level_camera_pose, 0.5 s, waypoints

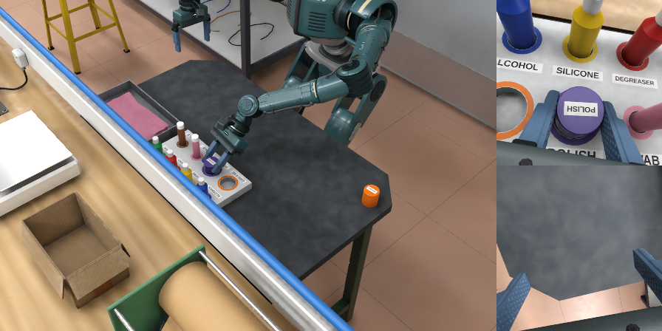R -201 1047 1641, 0 99 -12, -75 -8 -65, 110. L -124 1165 1176, -58 71 -40, -57 -1 82, 43. Base. Camera 1212, -1 71 71, 100 1 0
R450762660500599488425492435110 L469791544442571460443499582043 B500500500

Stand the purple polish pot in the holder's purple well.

L469792544443572460442499581060
